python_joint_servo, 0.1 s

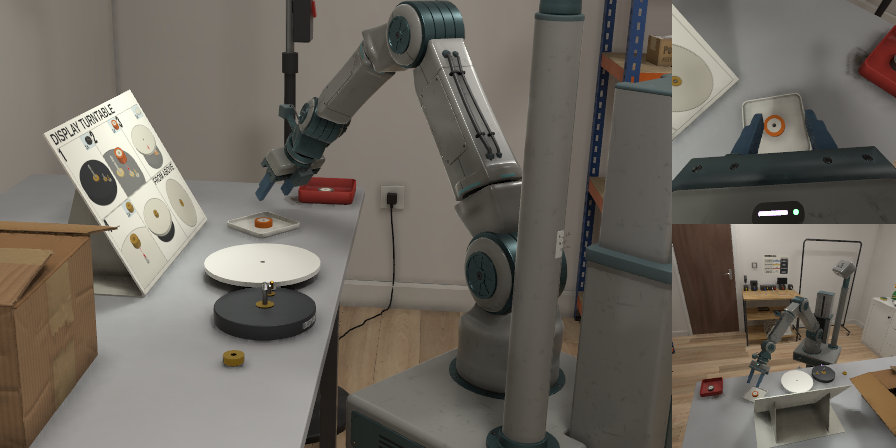R joints 14 33 2 94 26 12 -34, 735 -127 76, 67 -4 -75, -6 -100 0, 52. Torso joints 330. Base. Camera -662 1036 580, 69 -66 -30, -69 -73 2
arm.servo_j([0.245, 0.583, 0.031, 1.649, 0.462, 0.210, -0.590])
arm.gripper.move(0.052)
torso.move(0.330)
base.move(0.000, 0.000, 0.000)

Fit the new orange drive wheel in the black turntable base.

arm.servo_j([0.256, 0.598, 0.053, 1.667, 0.464, 0.182, -0.601])
